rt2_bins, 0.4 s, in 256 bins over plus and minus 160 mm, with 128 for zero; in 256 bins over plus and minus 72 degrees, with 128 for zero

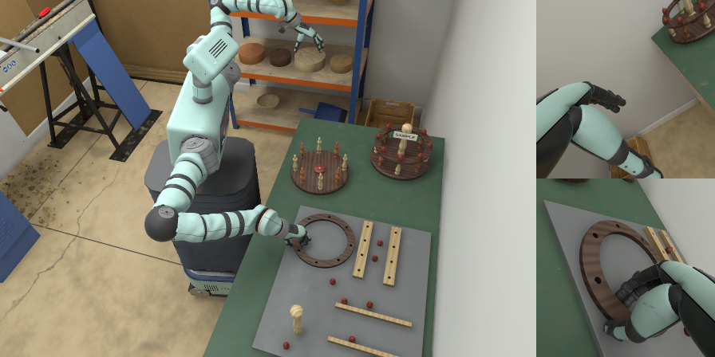R 388 -378 901, 0 0 -100, 96 27 0, 26, tips 12 18 104, 20 58 106, 5 56 105. L 401 370 1147, 0 0 -100, -100 0 0, 81, tips 13 10 103, 18 -89 104, 3 -90 105. Base. Camera 452 -1070 2014, -12 65 -75, 99 10 -8

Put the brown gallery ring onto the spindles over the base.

0 128 128 128 128 128 128 192 128 129 128 128 126 128 128 131 128 128 128 128 128 128 128 0 128 128 128 128 128 128 128 128 128 128 128 128
